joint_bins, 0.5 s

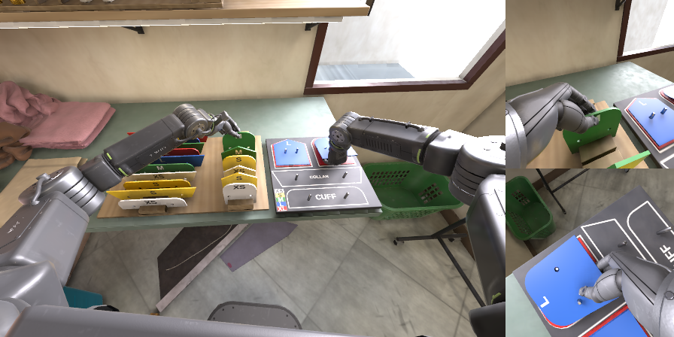R joints 84 33 -110 69 75 -60 -157, 659 -248 46, 76 12 -64, -56 -40 -73, 5, tips 14 30 105, 18 50 105, 4 44 105, -11 42 102, -24 44 92. L joints 58 38 -63 88 -129 46 -111, 639 97 129, 8 -59 -80, -99 -13 0, 0, tips 13 -34 104, 19 -44 105, 5 -44 105, -8 -34 52, -18 -33 47. Torso joints 719. Base. Head 4 51. Camera 129 6 583, 63 5 -78, 8 -100 0

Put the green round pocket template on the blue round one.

134 134 122 145 130 124 137 47 127 122 128 128 134 129 127 133 129 128 135 128 129 136 127 153 136 140 143 154 155 128 0 128 128 128 128 128 128 128 128 128 128 128 126 128 128 126 128 128 128 128 128 128
